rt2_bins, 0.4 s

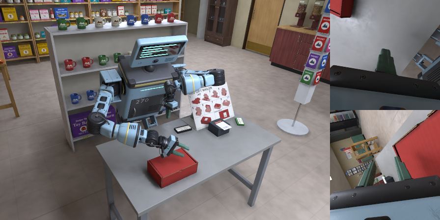R 586 5 156, 35 81 -46, -18 -43 -89, 45. L 299 50 220, 0 -1 -100, -96 -29 0, 0. Base. Camera 1450 -605 1014, -76 42 -49, 46 89 4

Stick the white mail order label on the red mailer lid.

0 128 128 128 128 128 128 152 128 128 128 128 128 128 254 110 159 165
